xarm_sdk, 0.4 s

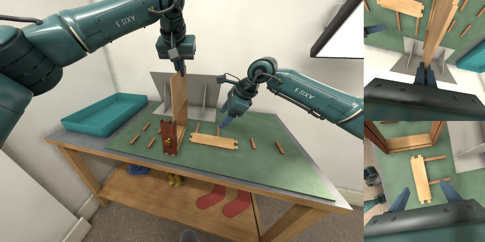R 547 -138 160, 28 30 -91, 95 -21 23, 78. L 597 31 321, 54 -11 -84, 20 98 -1, 3. Base. Camera 119 4 410, 84 4 -53, 5 -100 0
right.set_servo_cartesian([547.1, -138.3, 160.1, 165.9, -19.9, 82.7])
right.set_gripper_position(604)
left.set_servo_cartesian([596.6, 31.1, 320.9, -179.6, 33.2, 168.8])
left.set_gripper_position(26)
base.move(0.0, 0.0, 0.0)

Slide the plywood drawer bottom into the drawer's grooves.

right.set_servo_cartesian([546.9, -138.3, 160.3, 165.9, -19.9, 82.7])
left.set_servo_cartesian([596.1, 31.3, 312.2, -179.6, 33.2, 168.8])
left.set_gripper_position(0)
base.move(0.0, -0.2, 0.0)
